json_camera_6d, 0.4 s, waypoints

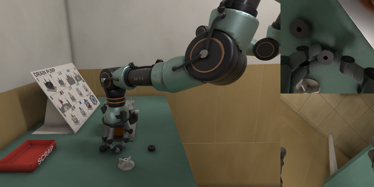R 353 -102 1068, 3 97 24, -72 19 -66, 126, tips 0 -75 146, 12 74 147, -12 74 147. L -73 180 647, 4 97 23, 73 -19 65, 16, tips 0 17 145, 12 -17 146, -12 -16 146. Base. Camera 349, -3 -97 -24
{"right": {"position": [0.353, -0.102, 1.068], "rotation": [0.691, 0.152, -0.707, -0.722, 0.193, -0.665], "gripper": 0.126, "thumb": [0.000, -0.075, 0.146], "index": [0.012, 0.074, 0.147], "middle": [-0.012, 0.074, 0.147]}, "left": {"position": [-0.073, 0.180, 0.647], "rotation": [-0.678, -0.148, 0.720, 0.734, -0.185, 0.654], "gripper": 0.016, "thumb": [0.000, 0.017, 0.145], "index": [0.012, -0.017, 0.146], "middle": [-0.012, -0.016, 0.146]}, "base": [0.000, 0.000, 0.000]}

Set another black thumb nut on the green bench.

{"right": {"position": [0.353, -0.102, 1.068], "rotation": [0.691, 0.152, -0.707, -0.722, 0.192, -0.665], "gripper": 0.126, "thumb": [0.000, -0.075, 0.146], "index": [0.012, 0.074, 0.147], "middle": [-0.012, 0.074, 0.147]}, "left": {"position": [-0.072, 0.183, 0.649], "rotation": [-0.679, -0.152, 0.719, 0.734, -0.183, 0.654], "gripper": 0.001, "thumb": [0.000, 0.004, 0.140], "index": [0.012, -0.005, 0.142], "middle": [-0.012, -0.007, 0.142]}, "base": [0.000, 0.000, 0.000]}
